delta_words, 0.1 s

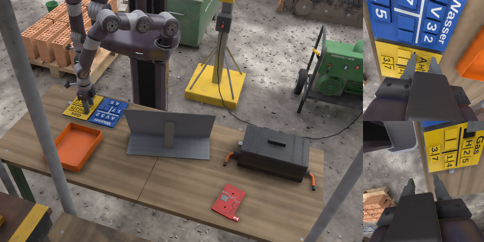R -474 1134 1533, 0 100 0, -30 0 -95, 50. L -430 1211 1350, 2 100 0, -27 1 -96, 37. Base. Camera 1270, 3 69 72, 100 -5 0

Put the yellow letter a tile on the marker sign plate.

R right 0 tipaway 0 L left 18 down 10 away 1 cw 2 close 11 B500500500
